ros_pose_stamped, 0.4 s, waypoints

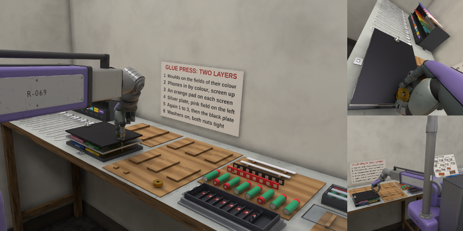R 656 282 880, -1 0 -100, 49 87 -1, 22, tips 14 29 122, 23 65 123, 6 66 123, -8 29 64, -17 31 56. Base. Camera 0 -559 1237, 71 65 -27, 68 -74 2
pose: {position: {x: 0.6559, y: 0.2821, z: 0.8797}, orientation: {x: -0.252, y: -0.968, z: 0.003, w: 0.005}}
gripper: {position: 0.0216}
thumb: {thumb_x: 0.0141, thumb_y: 0.0286, thumb_z: 0.1217}
index: {index_x: 0.0235, index_y: 0.0648, index_z: 0.1228}
middle: {middle_x: 0.0061, middle_y: 0.0656, middle_z: 0.1232}
ring: {ring_x: -0.0080, ring_y: 0.0289, ring_z: 0.0640}
little: {little_x: -0.0172, little_y: 0.0311, little_z: 0.0564}
base: {forward: 0.0000, left: 0.0000, turn_left: 0.000}

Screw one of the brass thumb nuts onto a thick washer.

pose: {position: {x: 0.6564, y: 0.2834, z: 0.8786}, orientation: {x: -0.647, y: -0.763, z: 0.003, w: 0.001}}
gripper: {position: 0.0067}
thumb: {thumb_x: 0.0171, thumb_y: 0.0465, thumb_z: 0.1158}
index: {index_x: 0.0225, index_y: 0.0570, index_z: 0.1206}
middle: {middle_x: 0.0055, middle_y: 0.0545, middle_z: 0.1191}
ring: {ring_x: -0.0087, ring_y: 0.0294, ring_z: 0.0632}
little: {little_x: -0.0167, little_y: 0.0311, little_z: 0.0572}
base: {forward: -0.0001, left: 0.0001, turn_left: 0.000}
